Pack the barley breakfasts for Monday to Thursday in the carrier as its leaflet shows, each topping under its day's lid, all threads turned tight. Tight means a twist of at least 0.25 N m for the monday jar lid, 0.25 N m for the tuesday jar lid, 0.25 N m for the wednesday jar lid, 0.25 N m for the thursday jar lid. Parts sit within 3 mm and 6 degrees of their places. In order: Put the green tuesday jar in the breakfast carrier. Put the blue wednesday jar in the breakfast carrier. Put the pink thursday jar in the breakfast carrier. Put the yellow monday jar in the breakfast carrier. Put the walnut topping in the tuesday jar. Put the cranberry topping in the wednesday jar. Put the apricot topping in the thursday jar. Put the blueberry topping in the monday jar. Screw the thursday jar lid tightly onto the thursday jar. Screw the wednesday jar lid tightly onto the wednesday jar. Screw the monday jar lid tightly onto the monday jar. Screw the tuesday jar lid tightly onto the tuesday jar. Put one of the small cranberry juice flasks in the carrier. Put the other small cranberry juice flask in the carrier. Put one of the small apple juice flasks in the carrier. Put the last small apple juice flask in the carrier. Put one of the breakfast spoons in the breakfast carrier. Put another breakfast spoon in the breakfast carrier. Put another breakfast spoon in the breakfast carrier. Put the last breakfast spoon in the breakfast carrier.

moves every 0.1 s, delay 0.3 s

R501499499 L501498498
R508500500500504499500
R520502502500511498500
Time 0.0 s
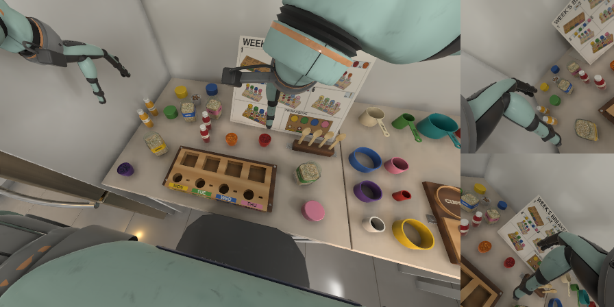C560 R520560312500600500522500597081t513490603i518589604m503590605e589508280 L427559331500600500478500403081t513510603i518411604m503411605e369541263 E513552

R533506503499519497500
R544510504498525495500 L501498499
R549514502497529494500
R548520497496530495500
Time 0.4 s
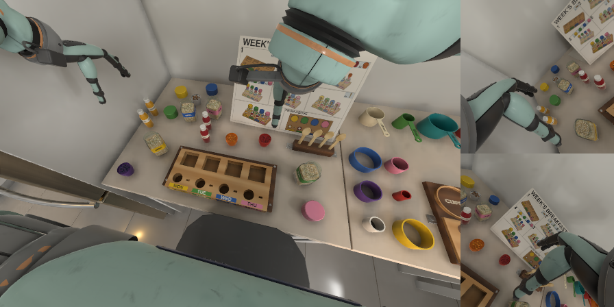C560 R526561313502600499534500594081t513490603i518589604m503590605e591508279 L427559331500600500478500403081t513510603i518411604m503411605e369541263 E513552

R541527490496529495500
R534533482496530495500e504518507
R525537476495530496500e502522510
R517540471494529497500e497523512
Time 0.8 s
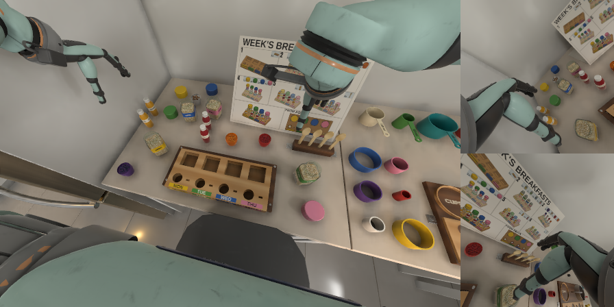C560 R547570313507599492570501571081t513490603i518589604m503590605e595508275 L427559331500600500478500403081t513510603i518411604m503411605e369541263 E513552

R512538472494527497500e498523511
R509533477495524498500
R507526484496518499500
R504518491497512499500
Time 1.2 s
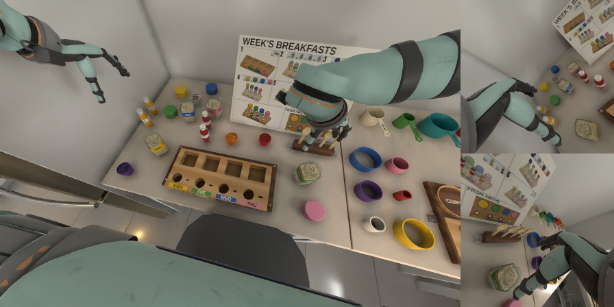C560 R556587302506598481594501534081t513490603i518589604m503590605e597516279 L427559331500600500478500403081t513510603i518411604m503411605e369541263 E513552

R502511495499507500500
R501505498500503500500
R501501499500501500500
hold
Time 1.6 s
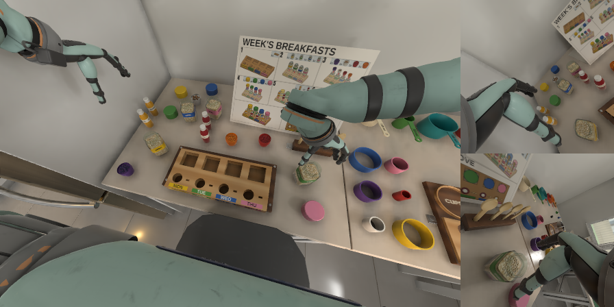C560 R559597296503597475599500510081t513490603i518589604m503590605e597526282 L427559331500600500478500403081t513510603i518411604m503411605e369541263 E513552

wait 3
R501498498
hold
hold
R501499499
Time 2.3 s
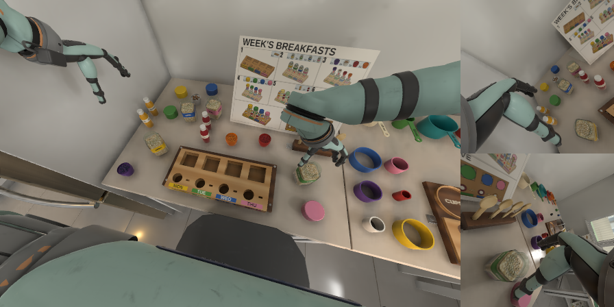C560 R559599296502597474600500507081t513490603i518589604m503590605e598527282 L427559331500600500478500403081t513510603i518411604m503411605e369541263 E513552

R501505498t500505501i500495501m500495500
R500512498500499500500
R500519498i500495501m500495500
R501524498t500506500i500495500m500495500
R501524498m500495500
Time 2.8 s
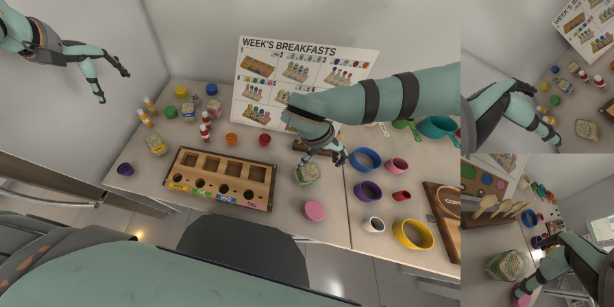C560 R559600296502597474600500507081t513491604i518588605m503589605e598528282 L427559331500600500478500403081t513510603i518411604m503411605e369541263 E513552

R501520499t500505501i500498500m500499500
R501514499t500514501i500492501m500495500
R501508498t499500500i500499500m500499500
R500503499t500497499i500501499m500499500
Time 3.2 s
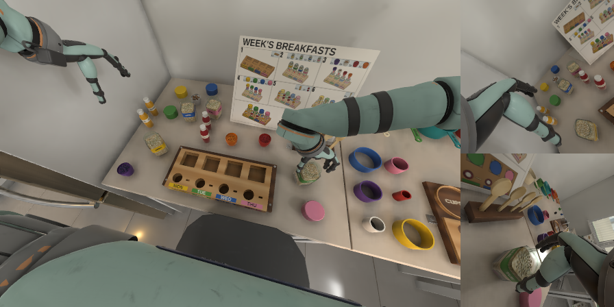C560 R559608295502597474600500508072t513497604i518581606m504583605e597535284 L427559331500600500478500403081t513510603i518411604m503411605e369541263 E513552

Rt500493499i500504499
hold
Rt500499500
Rt500503500i500496500m500497500
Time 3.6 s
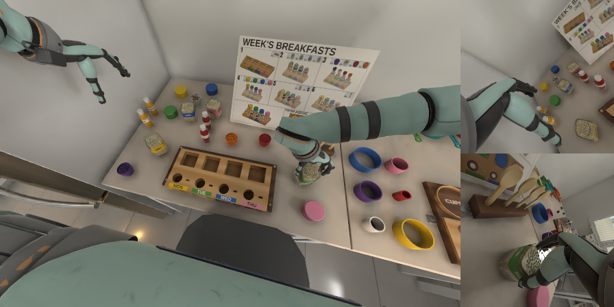C560 R559614295502597474600500508064t512502605i518578606m504579605e596539285 L427559331500600500478500403081t513510603i518411604m503411605e369541263 E513552

Rt500509500i500490500m500492500
Rt500512500i500487500m500488500
Rt500512500i500487500m500488500
Rt500501500i500492500m500488500
Rt501506500i500496500m500500499
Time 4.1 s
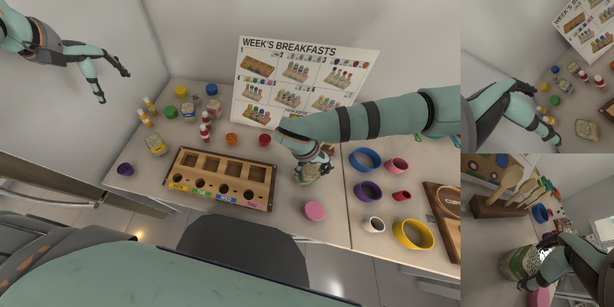C560 R559615295502597474600500508061t513502605i518575605m504577605e596539285 L427559331500600500478500403081t513510603i518411604m503411605e369541263 E513552

Rt501522498i500489499m500497499
Rt502536493i499482497m500494498
R501497499500499500500t503537492i499480496m500491498
R501488499500495500500t503536491i499477495m500489498
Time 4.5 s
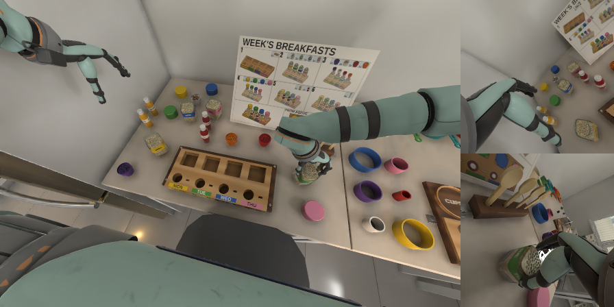C560 R559614295502597474600500508050t513504604i518568605m504567606e596539285 L427559331500600500478500403081t513510603i518411604m503411605e369541263 E513552

R499476500500490500500e500483498
R492468504500481500500m500488497
R485464508500473500500
R478468512500469500500
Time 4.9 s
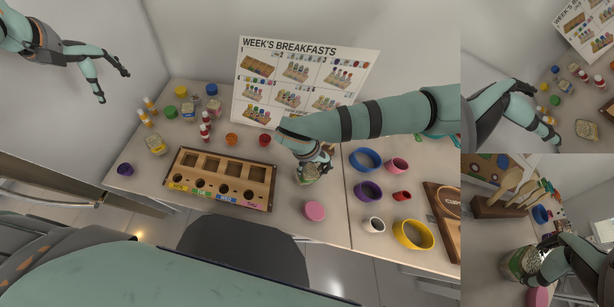C560 R559613295503597474599500512048t512508605i517568606m503569605e596537284 L427559331500600500478500403081t513510603i518411604m503411605e369541262 E513552

R473474516500468500500
R471480519500468501500
R469483520500468501500
R469487520500469500500e486493503
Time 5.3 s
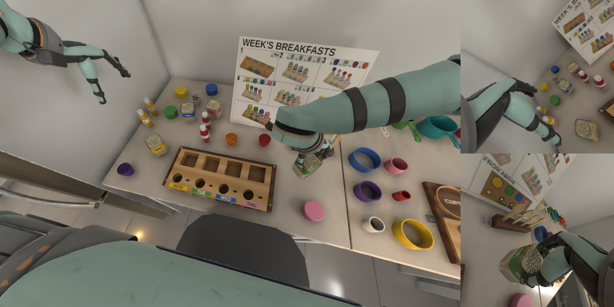C560 R553599300513597477588500548048t513508605i517568606m503569605e591524285 L427559331500600500478500403081t513510603i518411604m503411605e369541263 E513552

R468490519501469501500e489499504
R466492519501468501500e491501502
R466493518500468501500
R465494516500468501500
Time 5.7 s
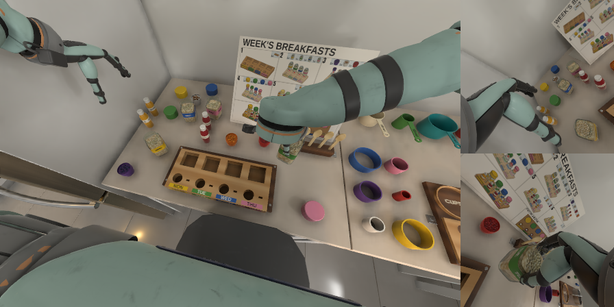C560 R539593309522596485555500584048t513508605i517568606m503569605e583517286 L427559331500600500478500403081t513510603i518411604m503411605e369541263 E513552

R463496513501468501500
R463499509501468501500
R462501505500468502500
R462504499500468502500
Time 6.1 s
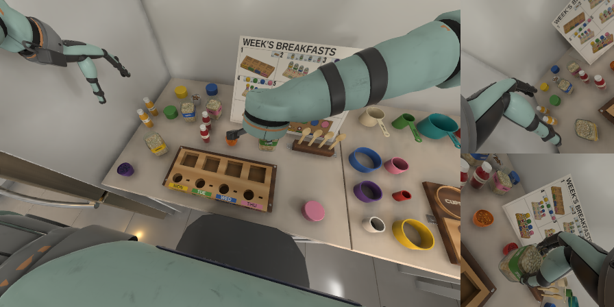C560 R524590318527596497508501600048t513508605i517568606m503569605e579517288 L427559331500600500478500403081t513510603i518411604m503411605e369541263 E513552

R463507493500468501500e494520507
R465509487500469501500e496520506
R467512483500468502500
R468513480500468502500
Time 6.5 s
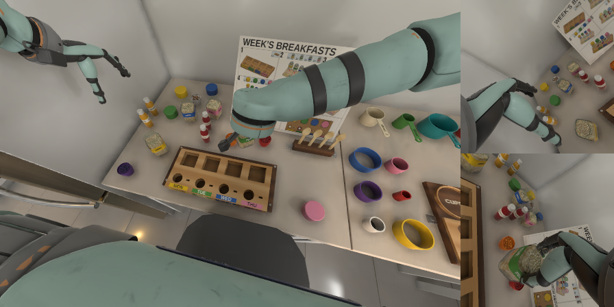C560 R506591321524596510460501591048t513508605i517568606m503569605e575521290 L427559331500600500478500403081t513510603i518411604m503411605e369541262 E513552

R470514479499469501500
R475511481499473501500
R480510485499478501500t501535491
R486507489500484501500e491501502
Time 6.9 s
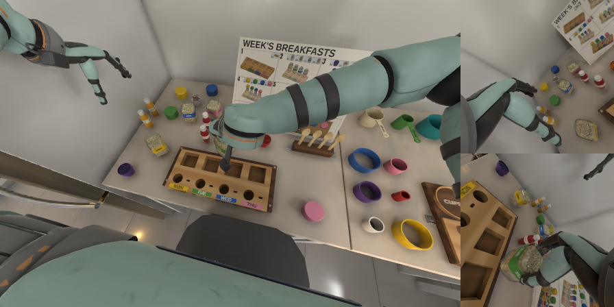C560 R491598315516596521421500561048t513508605i517568606m503569605e572529293 L427560331500600500478500403081t513510603i518411604m503411605e369541263 E513552

R491504492500490501500e492496501
R495501495499494501500e495498500
R498500497499497501500
R500500497500498500500
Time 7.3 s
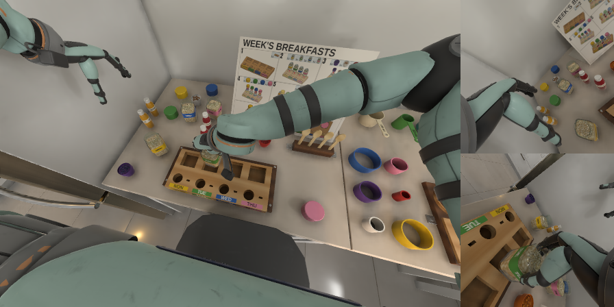C560 R481602308508596525405500531048t512508605i517568606m503569605e568532294 L427559331500600500478500403081t513510603i518411604m503411605e369541263 E513552

hold
hold
R501501499499500501500
R501505498
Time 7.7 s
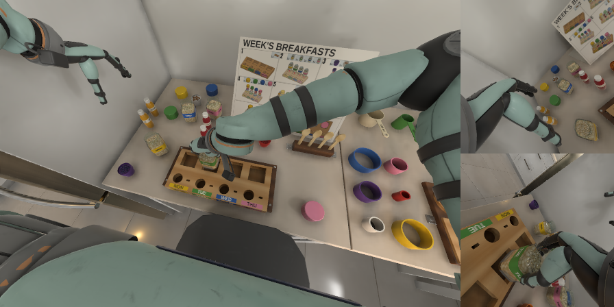C560 R479604308506597525403500524048t512508605i517568606m503569605e567531294 L427560331500600500478500403081t513510603i518411604m503411605e369541263 E513552

R501506498499500501500
R501506498
R501507498
R501508498
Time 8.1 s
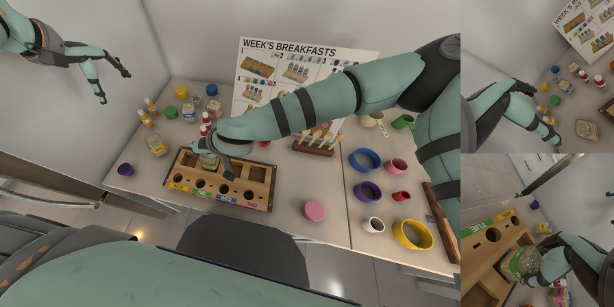C560 R479606307506597524403500524048t512508605i517568606m503569605e567533294 L427560331500600500478500403081t513510603i518411604m503411605e369541263 E513552

R500508499
R500507499
R501505498
R501503498
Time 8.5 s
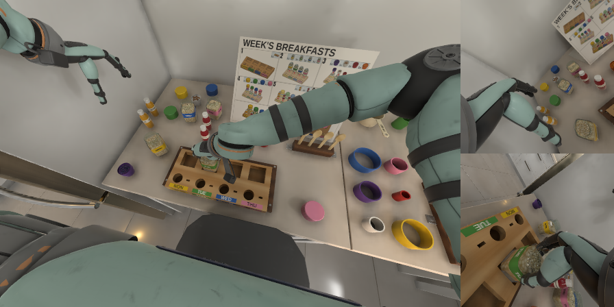C560 R479610307505597523403499524048t512508605i517568606m503569605e567537294 L427560331500600500478500403081t513510603i518411604m503411605e369541263 E513552

hold
hold
R501501499t502527495i500482497m501491499 L501510490500505500500
Rt501509500i500494500m500497500 L502523481500511500500
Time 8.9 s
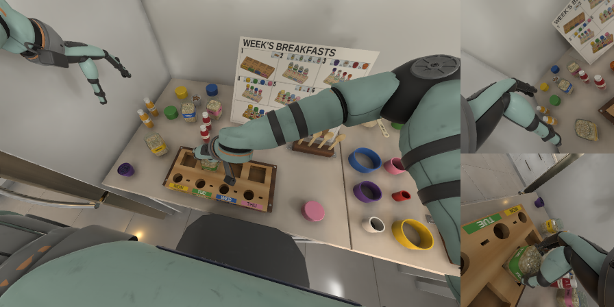C560 R479613307505597523403499524048t511508605i517568606m503569605e566539295 L427560331500600500478500403081t513510603i518411604m503411605e369541263 E513552

Rt500499500i500501500m500501500 L502534473500516500500
Rt500499500i500501500m500501500 L502542468500520500500
R501500499t500499500i500502500m500502500 L504547469500522500500e508563473
Rt501499500i500502500m500502500 L507548476500523501500e514558477
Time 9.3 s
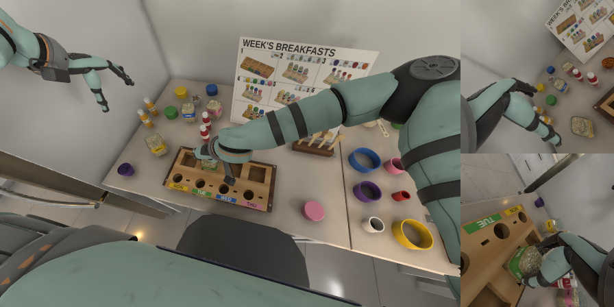C560 R479613307505597523403499524049t511508605i517569606m503570605e566539295 L427565327500600500470500405081t513510603i518411604m503411605e368549260 E513552

Rt501494500i500506500m500505500 L514545496499523501500e516545496
R501496499t501494500i500507500m500507500 L520538518499522500500e518531521
R501485499t501496500i500504500m500504500 L522526537500522500500e519519541
R502471500500501500500t501500500 L522513548500522500500e520508555
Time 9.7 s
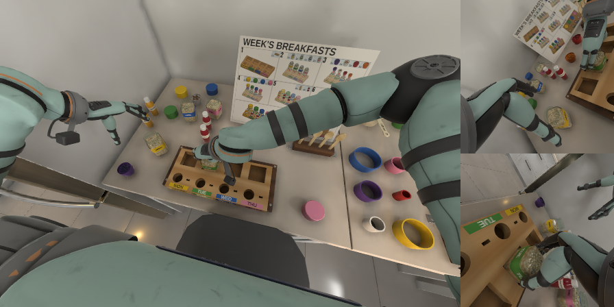C560 R479613307505597523403499524054t511505605i517571606m503572605e567539295 L429586315500600501441501420081t513510603i518411604m503411605e372576249 E513552

R510461501499509500500 L522504553500521500500e524501560
R520456502498518500500 L521499554501521500500e530498560
R531459504497525501500i501500500 L520496554502522500500e535495558
R541466506497530502500 L519496553502521500500e540492556
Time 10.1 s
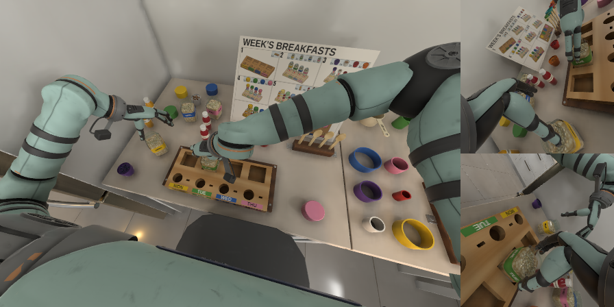C560 R479607307505597523403499525064t512500605i517577606m503577605e567534294 L438599329500600499417500445081t513510603i518411604m503411605e380585264 E513552

R545470508497532502500 L517496548501518500500e540489549
R546470509497533502500 L514496540501515500500
R546470508497533502500 L510496528502511500500
R545470507498533502500 L506496517502506501500
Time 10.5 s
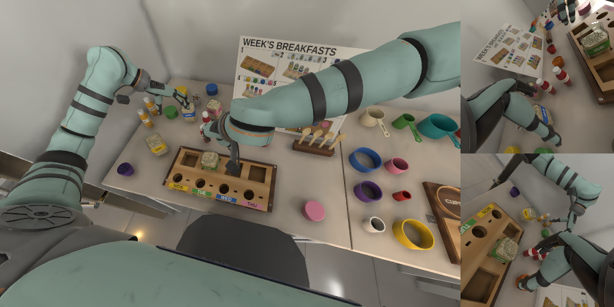C560 R492590309511598516418499557063t512501605i518577606m503577605e577522290 L447599354500600499403500476081t513510603i518411604m503411605e395583290 E513552

R545470507499533502500 L502496509501503501500
R546470507499533503500 L501497504
R547470508499533503500 L501498501501500500500
R547470508499533503500
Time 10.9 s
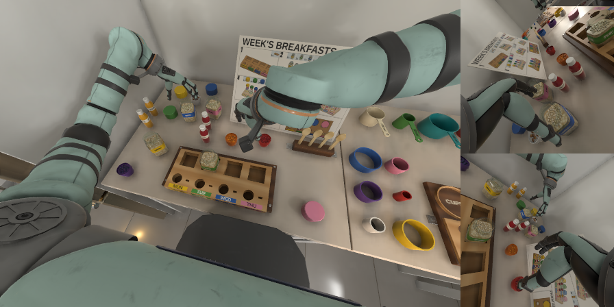C560 R512577313512599506455500590063t512501605i518577606m503577605e588512281 L452599367500600499400500494081t513510603i518411604m503411605e407577303 E513552

R547470508500533503500
R547470507500533502500
R547471507500533502500
R546471507501533502500
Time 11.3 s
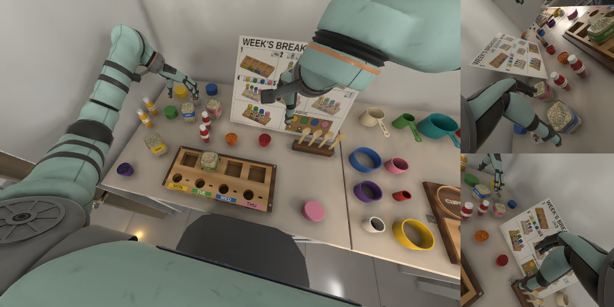C560 R532564317508600500504500600063t512501605i518577606m503577605e598504271 L452599369500600500400500495081t513510603i518411604m503411605e408577304 E513552

R542473507502530502500
R536477505502525501500
R527483503501519500500
R518489502501513500500
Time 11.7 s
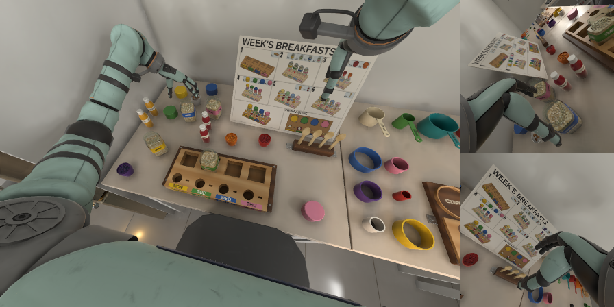C560 R552552320502600498551501586063t512501605i518577606m503577605e603498262 L452599369500600500400500495081t513510603i518411604m503411605e408577304 E513552

R509494501
hold
hold
hold
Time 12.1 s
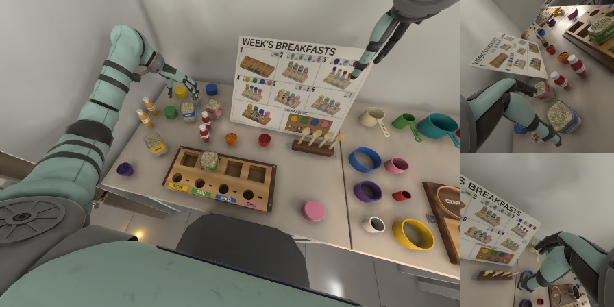C560 R564545322499600499574501567063t512501605i518577606m503577605e604496258 L452599369500600500400500495081t513510603i518411604m503411605e408577304 E513552

hold
hold
L500497498
L500496497
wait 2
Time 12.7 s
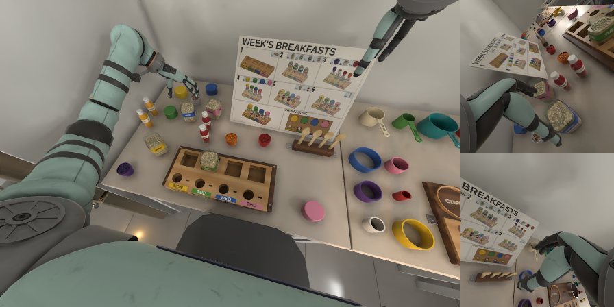C560 R564544323500600500575500566063t512501605i518577606m503577605e604495257 L452599369500600500400500495081t513510603i518411604m503411605e408577304 E513552

L501499499
Lt500498501i500502501m500502500
L501504498t500495501i500505501m500505500
L500511498t500496501
L500519498t500494500i500505500m500505500
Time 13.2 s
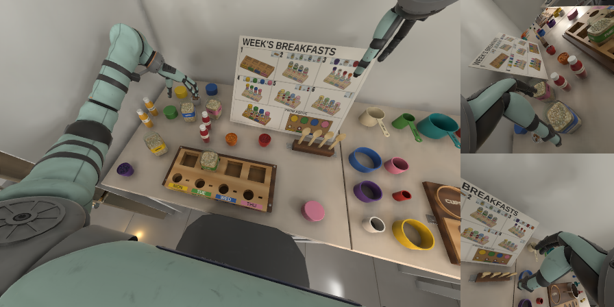C560 R564544323500600500575500566063t512501605i518577606m503577605e604495257 L452598368500600500400500495081t513510603i518411604m503411605e408577304 E513552

L500524499t500495500i500505500m500505500
L500524499t500498500i500501500m500501500
L501520498t500492501i500505501m500503500
L501514498500499500500t500499500i500501500m500502500
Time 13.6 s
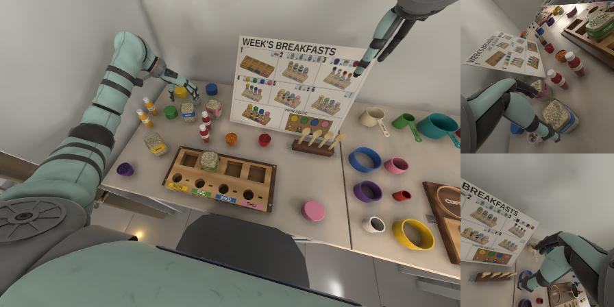C560 R564544323500600500575500566063t512501605i518577606m503577605e604495257 L452604368500600500400500495076t513505604i518417605m503416605e408580303 E513552

L500509499t500495500i500503500
L500503499t500502499i500499499
hold
hold
